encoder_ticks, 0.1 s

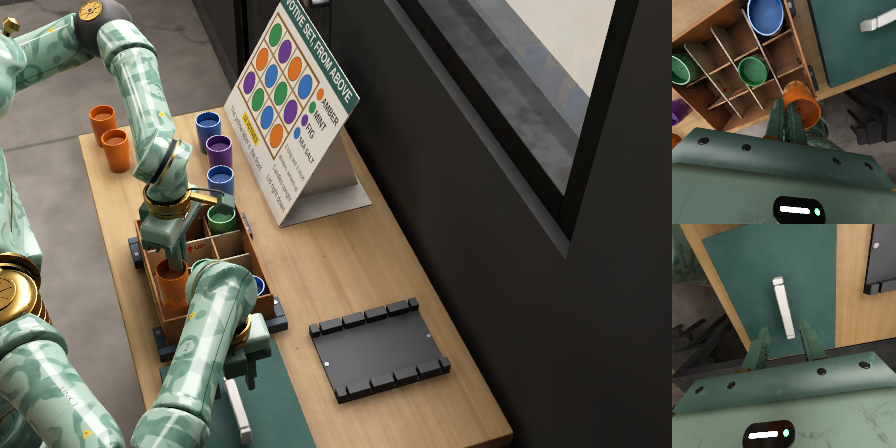R joints 111 84 -89 136 -125 113 -67, 388 -343 115, 1 -1 -100, 99 -15 1, 40. L joints 129 -8 -97 94 139 -95 81, 396 -117 159, 0 0 -100, -72 -70 0, 4. Torso joints 168. Base. Camera 132 -1102 1258, 34 61 -71, 88 -47 2
3307,3007,1035,3596,631,3339,1288,40,3512,1955,943,3115,3632,973,2973,4,168,0,0,2048

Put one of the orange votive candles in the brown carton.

3307,3007,1035,3597,631,3339,1288,40,3477,1946,921,3115,3587,998,2970,0,168,0,0,2048
